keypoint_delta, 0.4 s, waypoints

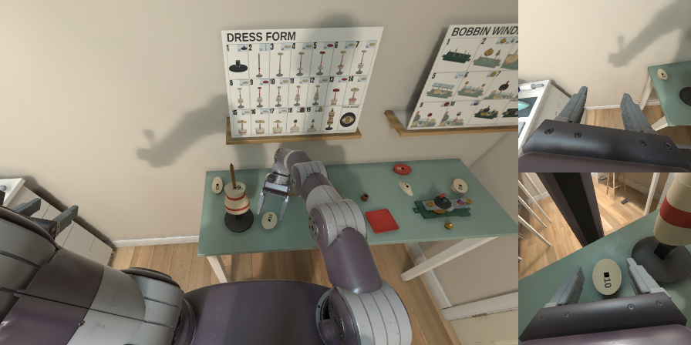R 43 754 411, -24 59 -77, -95 1 30, 77. L -454 432 246, -18 54 82, 93 37 -4, 61. Base. Camera 802, 0 78 63, 100 0 0

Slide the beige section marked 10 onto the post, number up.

R497526491 L500500500500500500500500500 B500500500
